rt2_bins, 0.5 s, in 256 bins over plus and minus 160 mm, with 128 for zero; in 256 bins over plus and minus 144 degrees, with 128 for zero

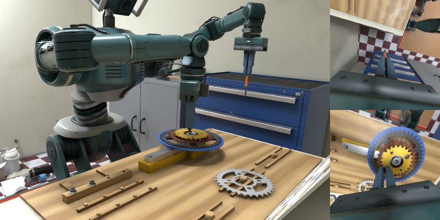R 435 -38 110, 1 0 -100, -47 88 0, 8. L 408 346 233, 0 0 -100, -100 -3 0, 4. Base. Camera 875 -647 321, -64 73 -23, 75 67 4

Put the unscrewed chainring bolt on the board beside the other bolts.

0 118 36 128 128 128 74 255 128 128 128 128 128 128 254 128 128 128
